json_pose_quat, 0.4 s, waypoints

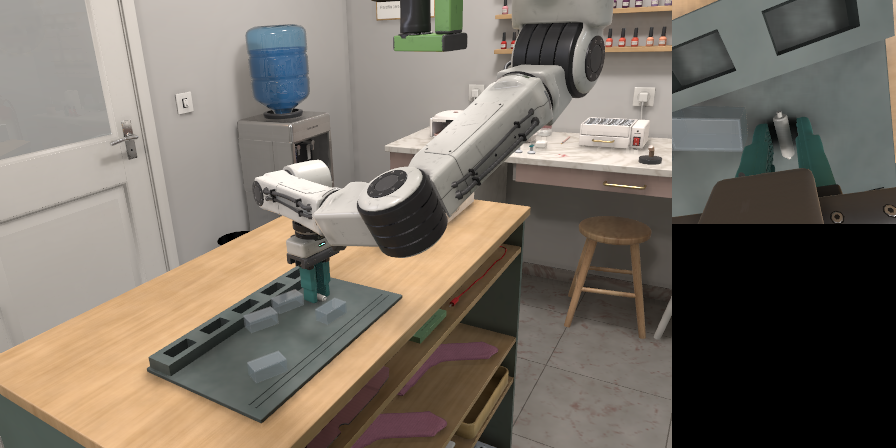R 654 258 23, 0 0 -100, 14 -99 0, 24. Base. Camera -157 830 531, 74 -58 -35, -63 -77 -6
{"arm": {"position": [0.654, 0.258, 0.023], "rotation": [0.001, -0.997, -0.072, 0.002], "gripper": 0.024}, "base": [0.000, 0.000, 0.000]}

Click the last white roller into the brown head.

{"arm": {"position": [0.655, 0.258, 0.023], "rotation": [0.001, -0.997, -0.076, 0.002], "gripper": 0.000}}
